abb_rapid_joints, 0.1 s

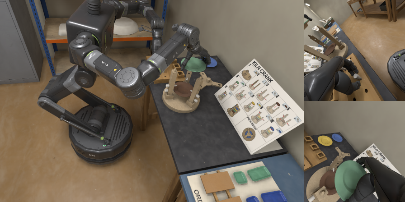R joints 103 41 -71 91 87 -78 13, 553 -140 1074, 0 -1 -100, 78 62 0, 96, tips 15 -19 119, 21 116 119, 4 115 120, -13 110 120, -28 107 100. L joints 73 61 -73 130 86 -58 -9, 351 128 873, 0 0 -100, -27 96 0, 21, tips 15 -28 124, 24 -64 126, 6 -65 126, -10 -40 66, -21 -39 59. Torso joints 233. Base. Camera 381 -988 1669, 0 69 -73, 99 12 11
T_ROB_R: MoveAbsJ [102.6,41.0,-71.0,91.3,87.4,-77.5,13.1], vmax, fine, tool0;
T_ROB_R: g_MoveTo 96.0;
T_ROB_R: Set_thumb [15.4,-18.7,119.3];
T_ROB_R: Set_index [21.1,115.8,118.6];
T_ROB_R: Set_middle [3.9,114.9,119.9];
T_ROB_R: Set_ring [-12.5,110.0,120.1];
T_ROB_R: Set_little [-28.2,106.8,100.3];
T_ROB_L: MoveAbsJ [73.1,61.5,-73.0,130.2,85.7,-57.9,-9.2], vmax, fine, tool0;
T_ROB_L: g_MoveTo 21.2;
T_ROB_L: Set_thumb [14.9,-28.4,124.2];
T_ROB_L: Set_index [24.1,-64.5,125.7];
T_ROB_L: Set_middle [6.4,-64.8,125.5];
T_ROB_L: Set_ring [-10.0,-40.0,65.8];
T_ROB_L: Set_little [-21.1,-39.4,59.5];
Set_torso [233.1];
Set_base [0.0,0.0,0.0];

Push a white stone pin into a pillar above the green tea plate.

T_ROB_R: MoveAbsJ [100.9,39.3,-70.8,92.5,87.5,-76.1,12.4], vmax, fine, tool0;
T_ROB_R: Set_thumb [13.5,-6.9,122.3];
T_ROB_R: Set_index [21.1,107.7,121.6];
T_ROB_R: Set_middle [4.7,112.8,120.0];
T_ROB_R: Set_ring [-11.9,107.3,120.9];
T_ROB_L: MoveAbsJ [73.1,61.4,-73.0,130.2,85.6,-57.9,-9.0], vmax, fine, tool0;
T_ROB_L: g_MoveTo 20.7;
T_ROB_L: Set_little [-21.7,-39.5,58.9];
Set_base [0.1,0.0,0.0];
